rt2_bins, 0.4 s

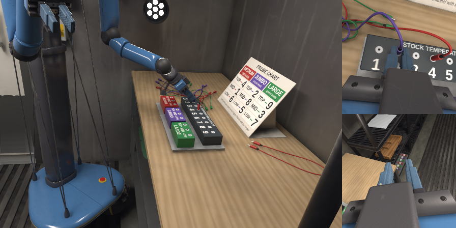R 522 -354 477, 89 -28 -37, -30 -95 0, 27. L 511 359 85, 51 51 -69, 71 -70 0, 10. Base. Camera 1058 -730 581, -46 77 -44, 83 56 10

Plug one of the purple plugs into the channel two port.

0 128 128 128 128 128 128 182 123 128 116 126 135 128 255 128 128 128
